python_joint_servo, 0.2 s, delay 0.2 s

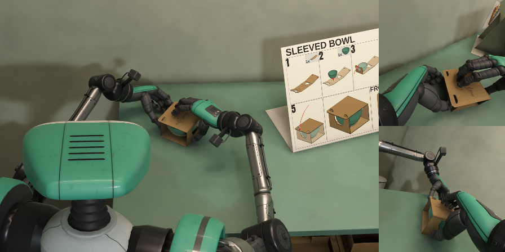R joints 60 23 -31 72 94 -55 -48, 672 -38 47, 16 57 -81, 46 68 57, 79, tips 14 0 124, 20 94 126, 4 94 125, -12 91 121, -27 87 110. L joints 68 10 -23 58 58 -68 16, 711 35 35, -18 -64 -75, -98 20 6, 60, tips 16 -9 125, 21 -84 125, 4 -84 125, -12 -85 122, -28 -87 109. Torso joints 151. Base. Camera -505 -328 1176, 71 17 -68, 23 -97 1
right.servo_j([1.050, 0.399, -0.543, 1.255, 1.645, -0.952, -0.838])
right.gripper.move(0.079)
right.move_thumb(0.014, 0.000, 0.124)
right.move_index(0.020, 0.094, 0.126)
right.move_middle(0.004, 0.094, 0.125)
right.move_ring(-0.012, 0.091, 0.121)
right.move_little(-0.027, 0.087, 0.110)
left.servo_j([1.188, 0.167, -0.393, 1.017, 1.008, -1.189, 0.288])
left.gripper.move(0.060)
left.move_thumb(0.016, -0.009, 0.125)
left.move_index(0.021, -0.084, 0.125)
left.move_middle(0.004, -0.084, 0.125)
left.move_ring(-0.012, -0.085, 0.122)
left.move_little(-0.028, -0.087, 0.109)
torso.move(0.151)
base.move(0.000, 0.000, 0.000)

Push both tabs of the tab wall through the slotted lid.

right.servo_j([1.151, 0.481, -0.578, 1.332, 1.572, -1.056, -0.662])
right.gripper.move(0.096)
right.move_thumb(0.014, -0.013, 0.123)
right.move_index(0.021, 0.105, 0.125)
right.move_middle(0.004, 0.107, 0.125)
right.move_ring(-0.013, 0.107, 0.121)
right.move_little(-0.028, 0.104, 0.102)
left.servo_j([1.275, 0.202, -0.410, 1.033, 0.973, -1.274, 0.311])
left.gripper.move(0.085)
left.move_thumb(0.015, 0.004, 0.124)
left.move_index(0.021, -0.097, 0.125)
left.move_middle(0.004, -0.097, 0.125)
left.move_ring(-0.013, -0.098, 0.122)
left.move_little(-0.028, -0.097, 0.106)
